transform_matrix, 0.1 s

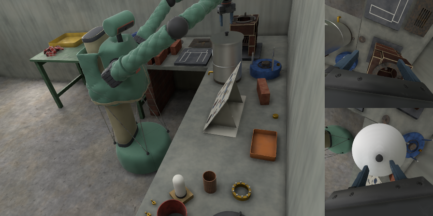R 766 219 434, 0 0 -100, 88 48 0, 60. L 708 580 431, 0 0 -100, 0 100 0, 110. Camera 884 -1464 1002, -31 75 -58, 95 27 -17
right matrix: -0.483 0.876 -0.001 0.766 0.876 0.483 0.000 0.219 0.000 -0.001 -1.000 0.434; gripper: 0.060
left matrix: -1.000 0.000 -0.001 0.708 0.000 1.000 0.000 0.580 0.001 0.000 -1.000 0.431; gripper: 0.110

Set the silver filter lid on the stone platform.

right matrix: -0.483 0.876 -0.002 0.766 0.876 0.483 0.000 0.220 0.000 -0.002 -1.000 0.427
left matrix: -1.000 0.000 0.000 0.708 0.000 1.000 0.000 0.580 0.000 0.000 -1.000 0.430
